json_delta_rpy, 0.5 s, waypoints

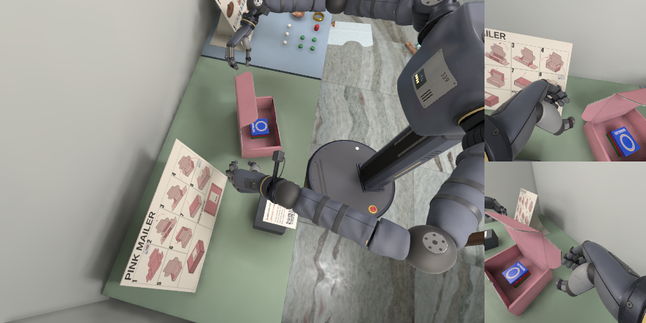R 651 -277 177, -14 60 -79, 93 36 10, 31, tips 15 24 124, 21 70 125, 4 70 125, -12 70 122, -28 72 109. L 671 154 191, 2 -70 -71, -100 -4 1, 31, tips 15 -24 124, 22 -70 125, 4 -70 125, -13 -70 122, -28 -73 109. Base. Camera 696 470 973, -3 -38 -92, -100 6 1

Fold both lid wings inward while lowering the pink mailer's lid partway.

{"right": {"position": {"x": 33.5, "y": -14.2, "z": 13.6}, "rotation": {"roll": 4.7, "pitch": 8.7, "yaw": -17.4}, "grip": 0.33, "thumb": {"thumb_x": 0.0, "thumb_y": 0.1, "thumb_z": 0.0}, "index": {"index_x": 0.0, "index_y": 0.7, "index_z": -0.1}, "middle": {"middle_x": 0.0, "middle_y": 0.1, "middle_z": 0.0}, "ring": {"ring_x": -0.4, "ring_y": 0.4, "ring_z": -0.1}, "little": {"little_x": 0.1, "little_y": 0.2, "little_z": 0.0}}, "left": {"position": {"x": 0.1, "y": 0.0, "z": -0.1}, "grip": 0.33, "thumb": {"thumb_x": 0.1, "thumb_y": 0.2, "thumb_z": 0.0}, "index": {"index_x": 0.0, "index_y": -0.1, "index_z": 0.0}, "ring": {"ring_x": 0.0, "ring_y": -0.1, "ring_z": 0.0}, "little": {"little_x": 0.1, "little_y": -0.2, "little_z": 0.0}}}
